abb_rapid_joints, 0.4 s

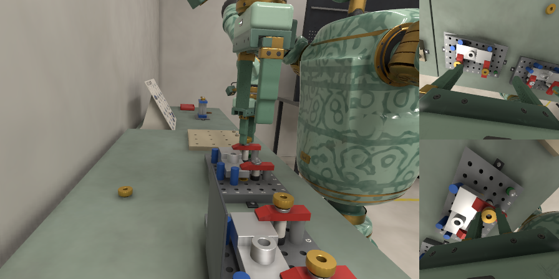R joints 129 7 -123 124 120 -59 163, 327 -24 82, 0 1 -100, -71 -71 0, 29. L joints 119 69 -93 113 149 -127 90, 419 344 224, 0 -1 -100, 0 -100 1, 110. Torso joints 307. Base. Camera 514 703 269, -10 -96 -25, -99 9 6
T_ROB_R: MoveAbsJ [128.9,7.1,-123.2,123.7,119.9,-59.0,163.1], vmax, fine, tool0;
T_ROB_R: g_MoveTo 28.9;
T_ROB_L: MoveAbsJ [118.6,69.2,-92.8,113.1,148.9,-127.4,90.4], vmax, fine, tool0;
T_ROB_L: g_MoveTo 110.0;
Set_torso [307.2];
Set_base [0.0,0.0,0.0];

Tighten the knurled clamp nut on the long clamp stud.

T_ROB_R: MoveAbsJ [129.6,6.7,-124.0,123.5,120.5,-58.7,165.9], vmax, fine, tool0;
T_ROB_R: g_MoveTo 39.9;
T_ROB_L: MoveAbsJ [118.5,69.2,-92.8,113.1,148.8,-127.4,90.4], vmax, fine, tool0;
Set_base [0.2,-0.3,0.0];
